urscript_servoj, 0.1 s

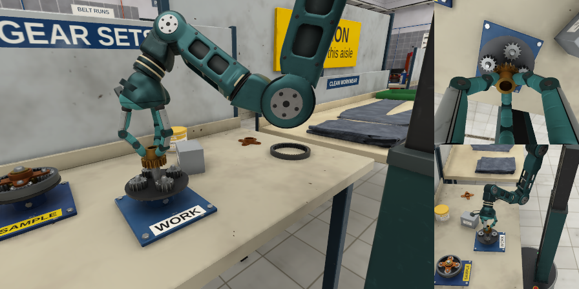R joints -42 7 121 27 -96 146, 311 273 141, 0 0 -100, -7 -100 0, 25, tips 0 -22 151, 17 10 150, -17 10 151. Torso joints 778. Base. Camera -174 361 295, 85 -43 -31, -47 -88 -5
servoj([-0.7282, 0.1217, 2.1137, 0.4723, -1.6832, 2.5567])
rq_move(212)
set_thumb([0.000, -0.022, 0.151])
set_index([0.017, 0.010, 0.150])
set_middle([-0.017, 0.010, 0.151])
set_torso([0.778])
set_base([0.000, 0.000, 0.0000])

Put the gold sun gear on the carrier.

servoj([-0.7283, 0.1016, 2.0869, 0.4703, -1.6410, 2.5353])
rq_move(238)
set_thumb([0.000, -0.002, 0.141])
set_index([-0.005, -0.003, 0.136])
set_middle([0.006, -0.006, 0.135])
set_base([0.000, 0.000, -0.0001])
